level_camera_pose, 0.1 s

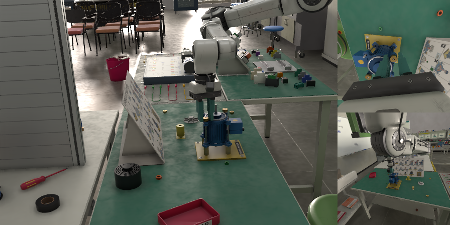R 101 481 1204, 0 100 0, -96 0 -27, 26. Base. Camera 1369, -2 36 93, 100 5 0
R525620551500600500404500473026 B500500500

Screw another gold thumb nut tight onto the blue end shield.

R526613551500600500407500462038
